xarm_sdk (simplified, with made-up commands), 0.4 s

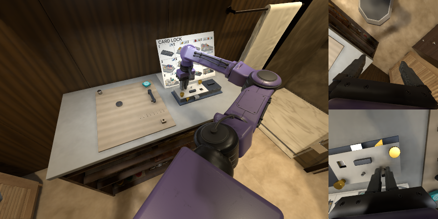R 362 -611 65, 0 0 -100, 51 86 0, 16. L 408 190 228, 0 0 -100, 0 100 0, 94. Base. Head -53 49. Camera 97 -62 549, 39 -52 -76, -80 -60 0
right.set_servo_cartesian([362.0, -610.7, 64.9, -179.9, 0.1, 149.1])
right.set_gripper_position(143)
left.set_servo_cartesian([407.9, 190.3, 228.2, -180.0, 0.0, -179.9])
left.set_gripper_position(850)
base.move(0.0, 0.0, 0.0)
head.move(-52.9, 49.4)

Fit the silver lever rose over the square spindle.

right.set_servo_cartesian([374.7, -595.2, 99.7, -179.9, 0.0, 149.1])
left.set_servo_cartesian([407.9, 190.5, 228.1, -180.0, 0.1, -179.9])
